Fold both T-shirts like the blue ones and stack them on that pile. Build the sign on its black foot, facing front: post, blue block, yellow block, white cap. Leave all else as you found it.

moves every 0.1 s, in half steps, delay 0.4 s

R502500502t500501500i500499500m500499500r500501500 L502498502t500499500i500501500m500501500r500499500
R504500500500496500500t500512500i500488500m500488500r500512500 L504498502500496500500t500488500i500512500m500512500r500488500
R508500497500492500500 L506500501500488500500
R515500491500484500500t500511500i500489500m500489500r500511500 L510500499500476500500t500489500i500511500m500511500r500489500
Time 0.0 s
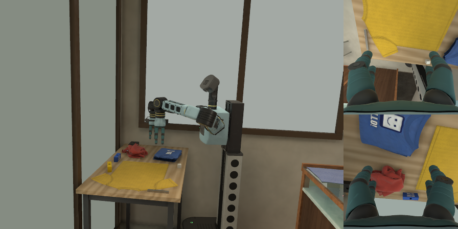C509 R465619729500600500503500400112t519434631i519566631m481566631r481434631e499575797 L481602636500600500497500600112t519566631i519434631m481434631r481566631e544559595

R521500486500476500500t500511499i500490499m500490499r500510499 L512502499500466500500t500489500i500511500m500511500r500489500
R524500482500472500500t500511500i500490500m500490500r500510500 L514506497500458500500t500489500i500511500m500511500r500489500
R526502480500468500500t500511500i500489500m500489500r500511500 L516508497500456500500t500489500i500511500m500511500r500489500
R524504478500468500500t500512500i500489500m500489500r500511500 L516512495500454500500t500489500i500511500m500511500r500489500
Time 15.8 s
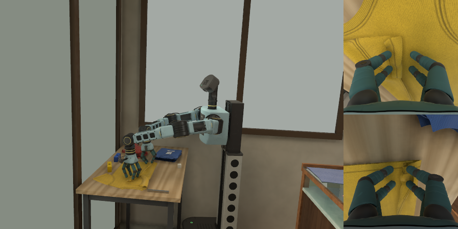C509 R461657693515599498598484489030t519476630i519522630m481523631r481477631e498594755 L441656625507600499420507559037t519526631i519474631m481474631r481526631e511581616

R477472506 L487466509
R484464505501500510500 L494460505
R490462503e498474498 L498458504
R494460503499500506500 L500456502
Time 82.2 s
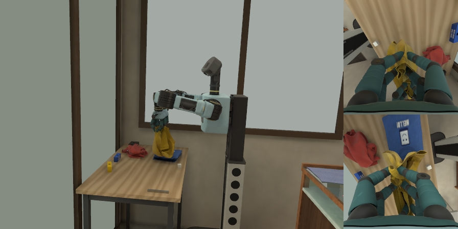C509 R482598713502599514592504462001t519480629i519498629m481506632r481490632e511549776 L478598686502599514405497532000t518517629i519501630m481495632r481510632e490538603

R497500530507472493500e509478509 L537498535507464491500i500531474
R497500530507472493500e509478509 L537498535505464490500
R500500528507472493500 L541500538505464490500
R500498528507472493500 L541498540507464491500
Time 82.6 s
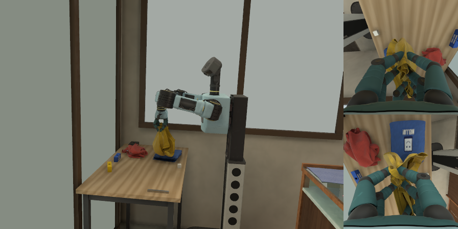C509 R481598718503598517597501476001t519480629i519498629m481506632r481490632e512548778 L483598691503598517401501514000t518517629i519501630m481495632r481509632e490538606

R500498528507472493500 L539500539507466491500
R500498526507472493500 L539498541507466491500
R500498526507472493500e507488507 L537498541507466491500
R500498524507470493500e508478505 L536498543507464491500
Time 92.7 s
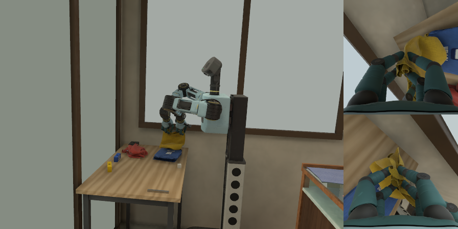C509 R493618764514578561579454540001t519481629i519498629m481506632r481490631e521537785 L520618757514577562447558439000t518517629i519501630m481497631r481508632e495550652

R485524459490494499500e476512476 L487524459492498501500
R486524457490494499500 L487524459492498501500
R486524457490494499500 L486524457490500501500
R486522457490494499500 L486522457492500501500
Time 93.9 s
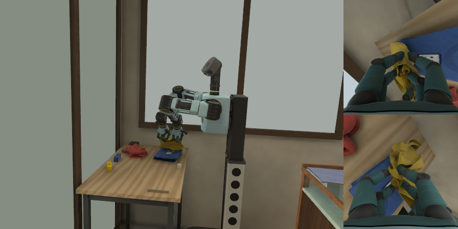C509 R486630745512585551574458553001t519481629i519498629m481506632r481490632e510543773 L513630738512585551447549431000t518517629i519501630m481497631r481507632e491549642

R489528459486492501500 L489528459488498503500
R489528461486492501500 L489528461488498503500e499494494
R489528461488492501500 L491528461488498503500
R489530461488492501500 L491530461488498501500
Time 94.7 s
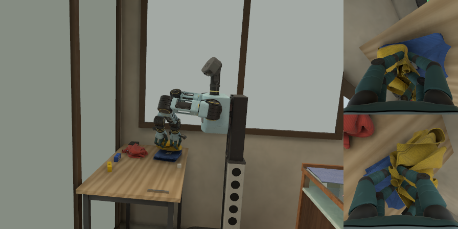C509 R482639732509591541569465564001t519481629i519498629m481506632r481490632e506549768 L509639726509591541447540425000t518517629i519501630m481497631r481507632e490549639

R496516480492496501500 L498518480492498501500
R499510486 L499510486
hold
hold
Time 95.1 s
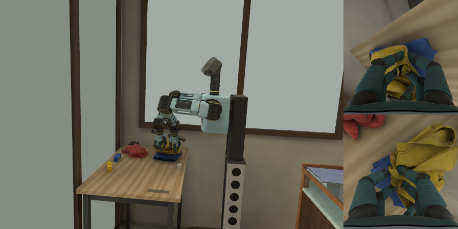C509 R480644727508593536566468568001t519481629i519498629m481506632r481490632e505553766 L507644721508593536448535422000t518517629i519501630m481497631r481507632e489550639

L502500496
hold
hold
hold
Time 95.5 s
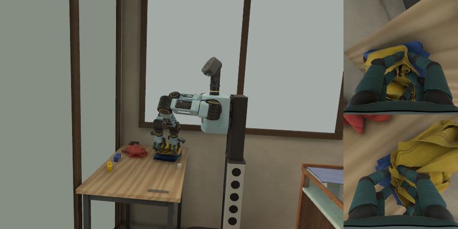C509 R480645725507594533565470570001t519481629i519498629m481506632r481490632e505554765 L506645719508594533448532421000t518517629i519501630m481497631r481507632e489550638

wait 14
R500506496494498499500e500498502 L500506496496502504500
R501512494488496501500 L501512492490502505500
R499518492484496501500 L499516490484504505500
R501518492484496503500 L499518490484504505500
R501514494 L499514492486502505500
R500508496492498501500
R500506496 L500504496496500502500
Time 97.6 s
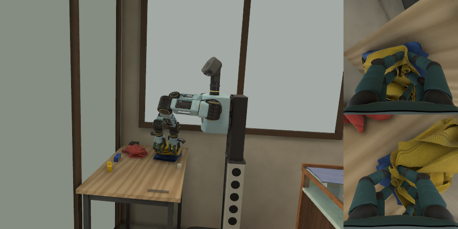C509 R480647724507595530564473571001t519481629i519498629m481506632r481490632e505554766 L506647718507595530447529420000t518517629i519501630m481497631r481507631e490550640

hold
hold
hold
hold
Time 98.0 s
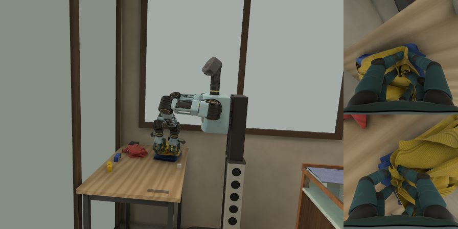C509 R480648724506597524564478574001t519481629i519498629m481506632r481490632e506554768 L506648717505597524446523419000t518517629i519501629m481497631r481507631e491551643

R500506496498500502500i500471476r500538473 L501502494i500530475m500534473r500464473
R501506494t500516494i500482486m500475482r500528483 L499504492498500502500t501485494i500519485m500523483r500475483
R499506492496500502500t500503500i500508499m500500496r500504496 L499504490496500502500t501498499i500494498m500498496r500499495
R499508490496500502500t500493501i500527502m500519499r500485499 L497504490494500501500t501509502i500475502m500479500r500518500
R499506490496500502500t500491502i500529502m500521500r500481500 L499502490t500512502i500472502m500476500r500521500
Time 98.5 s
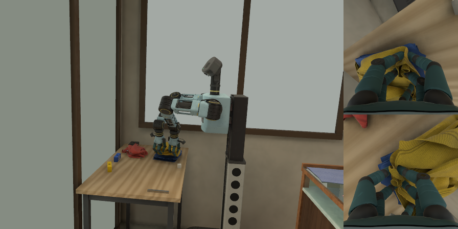C509 R480648724506597523564478574001t519481629i519498629m481506632r481490632e506554768 L506648717505597523446523419000t518517629i519501629m481497631r481507631e491551643

R501504490496500502500t499490502i500529502m500522500r500478501 L499502490496500502500t500514503i500473502m500477502r500520502
R501502490496500502500t500496501i500521500m500510500r500478502 L499502490496500502500t500513502i500488500m500489500r500509500
R501504490494500501500i500506500m500502500r500479502 L499504490496500502500i500497500m500497500r500504500
R499504488i500497500r500481502 L497504488496500502500t500509501r500502500
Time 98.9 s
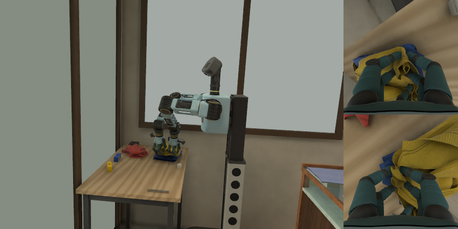C509 R479649722505598521564480574024t519476630i519516630m481519631r481487628e506555768 L506649716505598521446520419020t519520630i519483631m481482630r481519631e491551643

R497506488496500504500t500503499i500495500m500497500r500497502 L497504488496500502500
R497504484494500503500t500507498i500490498m500492498r500507500 L495504484494500501500t500499500i500503500m500503500r500496500
R496504480494500503500t500510498i500487498m500487497r500513499 L496502480492500501500t500493499i500508498m500509498r500491498
R496500474490500503500t500507499i500490499m500490498r500509500 L494498473490500503500t500489498i500514497m500514497r500486497
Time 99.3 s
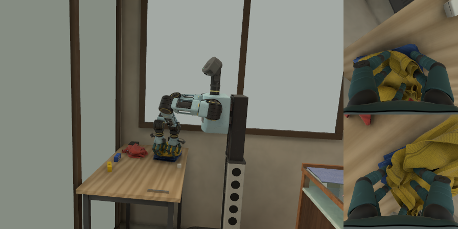C509 R479649721505598518564483575043t519472631i519532631m481528631r481476629e507555769 L506649715504598519446518418040t519528631i519472631m481472631r481527631e491550643

R497494470488500503500i500495500m500495500r500504501 L495492469488500503500
R497484470486502503500m500499501 L495484467486500505500i500506499m500506499r500495499
R496478472486504503500t500501501i500500501m500501501r500498502 L494478471486502505500t500498501i500501501m500501501r500499501
R494470475488506503500t500500501i500501501m500502501 L496472476488504503500t500500501i500498501m500498501r500502501
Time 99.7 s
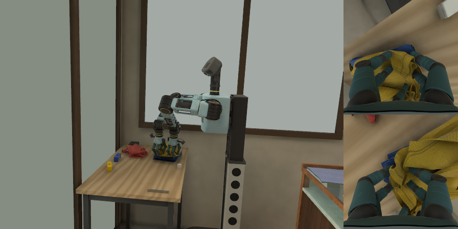C509 R478649719503599515564487576023t519481629i519521629m481518629r481486628e507556769 L505649712504599514445514417027t519522630i519479630m481479629r481519629e491550643

R496466480490506503500i500502501r500498501 L496466480490504503500i500498501m500498501r500502501
R497462484492506503500r500499501 L497464484492504501500t500500501i500498501m500498501r500502501
R499462486494506503500 L499462488494504501500i500498501m500498501
R499460490494506501500 L501460490494504501500t500500501i500498501r500502501
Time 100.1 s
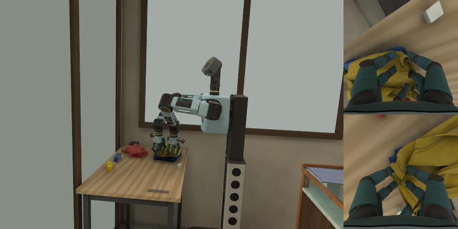C509 R477647714502600507566493575022t519482630i519520630m481517630r481486630e507556770 L504646707502600507445507417018t519518630i519484629m481484629r481515629e491547642

R501460494494504501500t500491501i500506501m500509501r500488501 L501460492494504501500t500509500i500490501m500490501r500511501
R501462494496504502500e507480511 L501462494t500509500
R500466496496504502500i500505500r500490500e504480504 L500466496496502502500
R502472496 L500472498496502502500
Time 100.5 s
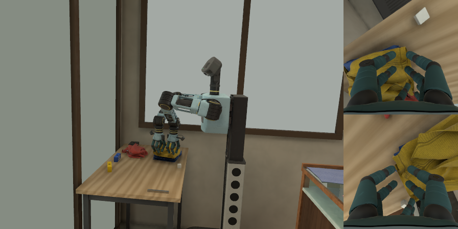C509 R477641712501600503568497573023t519482630i519521631m481518630r481484631e508553772 L503641705501600503443503418020t519518631i519482630m481482630r481517630e491543641

R500476498 L502476498
hold
L502492498
R502496498
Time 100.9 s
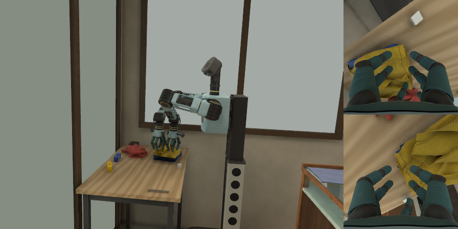C509 R476636712500600501570500572037t519473631i519527631m481526631r481473631e509550773 L503635705500600501442501419037t519527631i519474631m481474631r481527631e491540640

hold
hold
R502494496500508500500 L499494484500508500500
R503486492500516500500 L497488468500516500500
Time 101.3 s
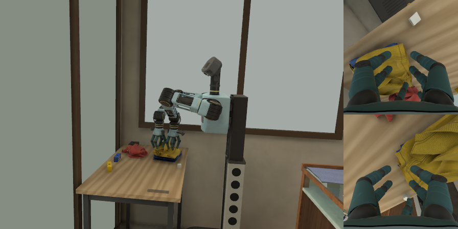C509 R476634712500600500570500572038t519473631i519527631m481527631r481473631e510549774 L503634705500600500441500419038t519527631i519473631m481473631r481527631e492539640

R503478488500528500500 L493480445500528500500
R503472484500536500500 L488474429500534500500
R506468480500544500500 L485470418500540500500
R508468481500546500500 L481468416500544500500
R510470481500548500500 L479470416500544500500
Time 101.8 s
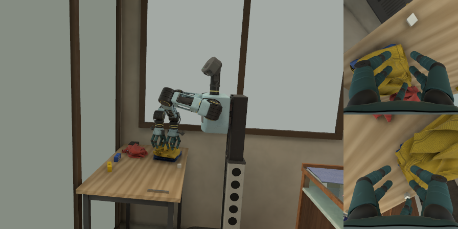C509 R477632711500600500574500567038t519473631i519527631m481527631r481473631e510549774 L502632701500600500436500423038t519527631i519473631m481473631r481527631e491537637

R510470481500546500500 L477472418498544500500
R510472479500546500500 L475474420498544500500
R512476479500546500500e497484492 L473476421498546500500
R514480479500548500500e495484488 L470480423498546500500
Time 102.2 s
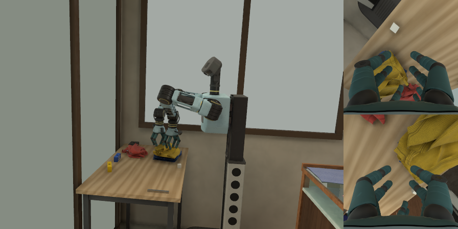C509 R477628708500600500588500548038t519473631i519527631m481527631r481473631e509547773 L499628689500600501421500439038t519527631i519473631m481473631r481527631e490533624

R514482479500548500500 L468484423498546500500e517488423
R518484479500548500500 L466484425498546502500e519492423
R522486480500546500500 L464486427500546502500e520496425
R526486478500546500500 L460486428500546502500
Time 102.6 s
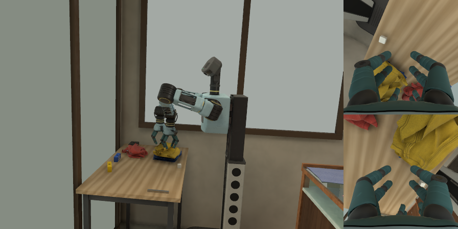C509 R479624705500600500597500524038t519473631i519527631m481527631r481473631e509545772 L495624677500600501408500460038t519527631i519473631m481473631r481527631e491531610

R530486476500546500500 L458488430500546500500
R536486477500546500500 L454488430498546500500
R542488478498548500500 L450488429498548500500
R548488478498548500500 L446488431498548502500
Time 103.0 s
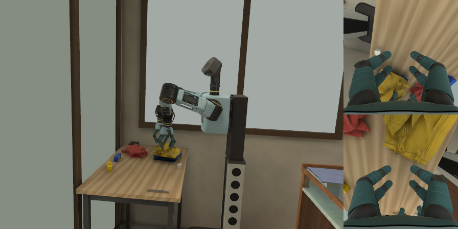C509 R481622702500600500600500499038t519473631i519527631m481527631r481473631e508543770 L489622665500600501401500483038t519527631i519473631m481473631r481527631e494530598

R552490478498548500500 L444488433498548502500
R556492477500546498500 L441490435498548502500
R558492477500546498500 L439492437498546500500e520530454
R562492477500546498500e494490481 L435492436500546500500
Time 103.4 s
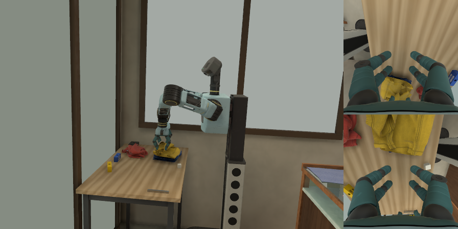C509 R487620699499600500597501474038t519473631i519527631m481527631r481473631e508542769 L482620655500600501400500508038t519527631i519473631m481473631r481527631e499531588

R564494477500546500500e494488481 L433494438500546500500
R564494477500544500500e494486481 L435494440500544502500
R562496479500542500500 L438496447498542502500
R552498482498534500500 L449496458498534502500
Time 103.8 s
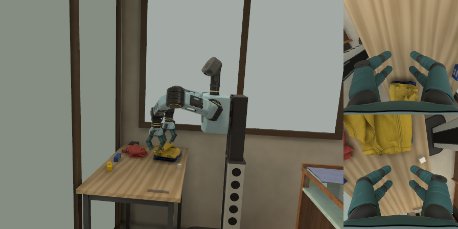C509 R496619695500600500587500451038t519473631i519527631m481527631r481473631e507541767 L472619645500600501405500533038t519527631i519473631m481473631r481527631e502535580

R541498487498526498500 L459498468498528502500
R527500492498516498500 L475498482
R516500497
R508500501500504500500 L496498498
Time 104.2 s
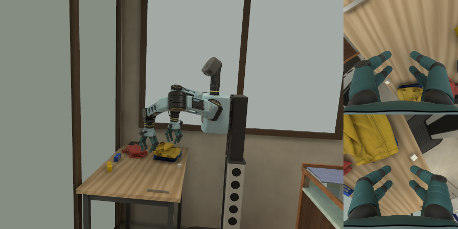C509 R505618692499600500574501433038t519473631i519527631m481527631r481473631e506539764 L462618636500600500415500553038t519527631i519473631m481473631r481527631e504537577

hold
L502498500500500500500
hold
hold
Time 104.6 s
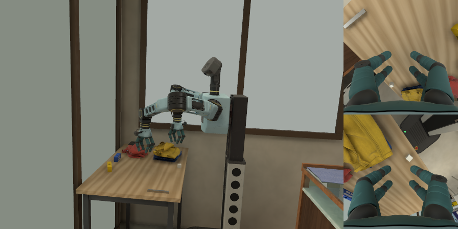C509 R508618691500600500569500428038t519473631i519527631m481527631r481473631e506539764 L459618633500600500419500559038t519527631i519473631m481473631r481527631e504538576

hold
hold
L502500504
R504500502
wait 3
R502500502500506500500 L504500518500508500500
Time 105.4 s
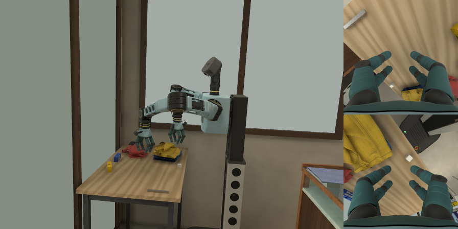C509 R508618691500600500569500428038t519473631i519527631m481527631r481473631e506539764 L459618633500600500419500559038t519527631i519473631m481473631r481527631e504538577

R502500504500514500500 L505502535500516500500
R499502508500522500500 L509504559500528500500
R499502510500530500500 L509508577500538500500
R499506512500534500500 L514510592500544500500
R499508512500538500500 L516514598500548502500
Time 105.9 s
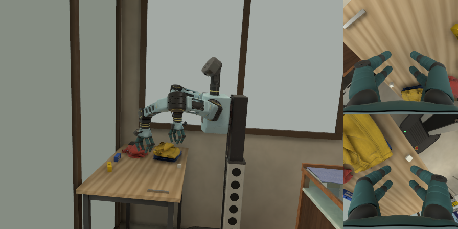C509 R508618691500600500568500427038t519473631i519527631m481527631r481473631e506539764 L459618635500600500420500560038t519527631i519473631m481473631r481527631e503538578

R497510514500538500500 L518514600500548502500
R497512514500538500500 L519516602500548500500
R497512514500538500500e505500510 L521518602502548500500e465510581
R497514516500538500500 L521520604502546500500
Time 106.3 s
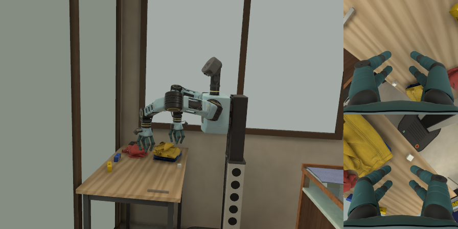C509 R508619692500600500556500417038t519473631i519527631m481527631r481473631e506539765 L460620646500600500433500575038t519527631i519473631m481473631r481527631e497538586

R497516516500538500500 L523520604502548500500
R496516518500538500500 L523520604500548500500
R496520518500540500500 L527520609500548500500
R496522520500542500500 L528522613502546502500
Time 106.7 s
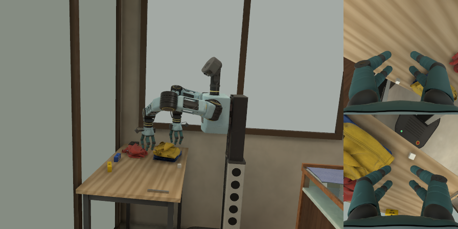C509 R507621694500600500538500408038t519473631i519527631m481527631r481473631e507540767 L462622661500600499455501589038t519527631i519473631m481473631r481527631e491540598

R496526522500542502500 L532524617502546502500
R496528524500542502500 L534524617502546502500
R496534526500542502500 L538528618502546500500
R494538526500544500500 L538530616502546500500
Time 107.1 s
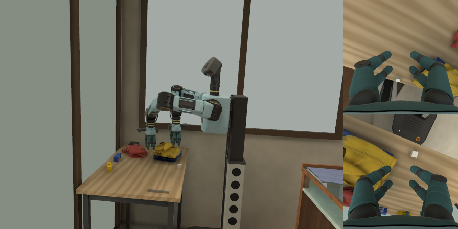C509 R506623697500600500518500402038t519473631i519527631m481527631r481473631e508541769 L465626678500600499478501598038t519527631i519473631m481473631r481527631e488543612

R494546528500544500500e507520517 L539536610502546500500
R494552526500544500500 L535542601502546500500
R496560524500538500500 L531552585502540500500
R496566520500532500500 L526558568502534502500
